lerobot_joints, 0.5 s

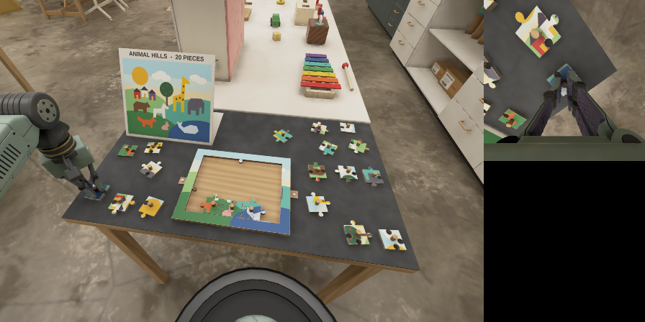R joints -105 93 86 94 86 94 143, 515 454 28, 0 0 -100, -73 68 0, 9. Torso joints 583. Base. Camera 233 12 529, 65 10 -75, 15 -99 0
{"j1.pos": -104.8, "j2.pos": 93.4, "j3.pos": 85.5, "j4.pos": 94.3, "j5.pos": 86.2, "j6.pos": 94.4, "j7.pos": 142.9, "grip.pos": 7, "t1.pos": 582.7, "forward.pos": 0.0, "left.pos": 0.0, "turn_left.pos": 0.0}

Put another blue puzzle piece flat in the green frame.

{"j1.pos": -104.9, "j2.pos": 95.4, "j3.pos": 83.6, "j4.pos": 94.9, "j5.pos": 84.1, "j6.pos": 96.0, "j7.pos": 140.8, "grip.pos": 0, "t1.pos": 582.7, "forward.pos": -0.2, "left.pos": -0.2, "turn_left.pos": 0.0}
